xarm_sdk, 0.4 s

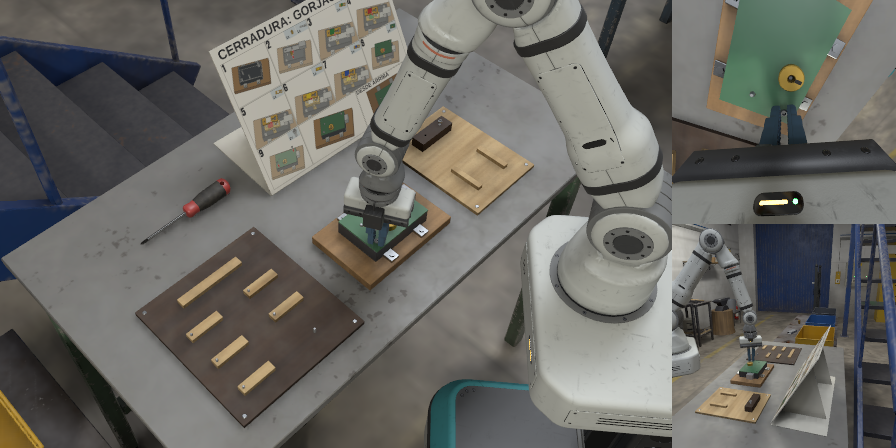R 419 -105 56, -1 0 -100, -98 20 1, 8. Base. Camera 415 720 1124, 6 -62 -78, -100 -9 0
arm.set_servo_cartesian([419.3, -104.8, 55.8, 179.6, 0.0, -101.6])
arm.set_gripper_position(61)
base.move(0.0, 0.0, 0.0)

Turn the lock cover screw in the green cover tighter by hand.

arm.set_servo_cartesian([420.2, -104.6, 55.6, 179.9, -0.1, -153.8])
arm.set_gripper_position(0)
